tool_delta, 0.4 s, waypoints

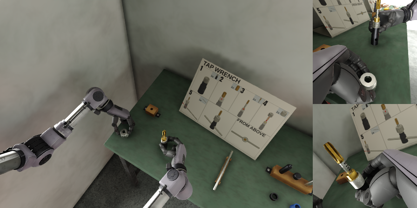R 24 946 398, -64 39 66, 71 -2 70, 22, tips 16 27 124, 22 63 125, 5 64 125, -12 43 56, -28 41 51. L -169 986 471, 8 82 -57, -99 0 -14, 35, tips 15 -20 124, 23 -70 125, 5 -70 125, -11 -40 66, -27 -37 59. Base. Camera 1011, -1 84 54, 100 2 0

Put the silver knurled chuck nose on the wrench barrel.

R491495503501499501485t501539482i498479492m500480490r500500500l500500500 L501501500500500500480t502478494i499512497m500511496r500500497l500500497 B500500500
